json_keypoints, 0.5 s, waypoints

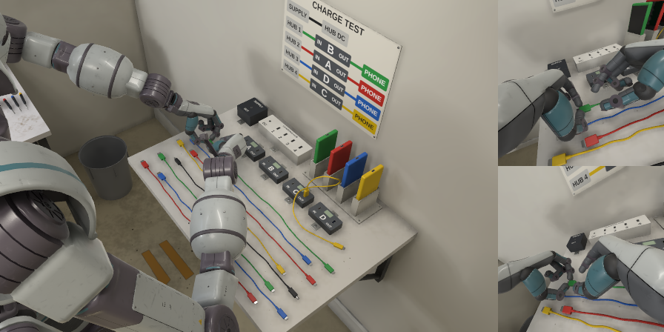R 629 216 860, -1 84 -55, 100 -3 -6, 14, tips 22 34 154, 23 82 155, 8 54 93. L 630 276 824, -1 -33 -94, -100 2 0, 2, tips 24 -42 133, 28 -72 136, 9 -56 78. Base. Camera 73 -696 1882, 41 55 -73, 80 -60 0
{"right": {"points": [629.6, 115.2, 925.3, 611.7, 216.2, 860.7, 645.8, 215.2, 858.7], "thumb": [21.5, 33.8, 153.6], "index": [23.1, 82.4, 154.6], "middle": [8.1, 54.2, 92.7]}, "left": {"points": [631.6, 316.0, 937.5, 619.5, 276.3, 824.4, 641.3, 275.8, 824.3], "thumb": [24.3, -41.8, 133.2], "index": [27.7, -71.9, 136.1], "middle": [8.5, -56.0, 78.5]}, "base": [0.0, 0.0, 0.000]}

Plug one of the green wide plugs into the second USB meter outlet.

{"right": {"points": [629.1, 114.6, 926.0, 612.0, 215.7, 861.3, 646.4, 214.4, 859.4], "thumb": [21.6, 33.8, 153.7], "index": [22.9, 82.9, 154.7], "middle": [8.0, 54.2, 92.8]}, "left": {"points": [632.0, 316.3, 938.2, 621.0, 275.1, 825.5, 641.0, 274.6, 825.5], "thumb": [25.2, -49.6, 129.9], "index": [28.0, -63.8, 132.1], "middle": [8.5, -56.3, 78.2]}, "base": [0.1, 0.1, 0.000]}
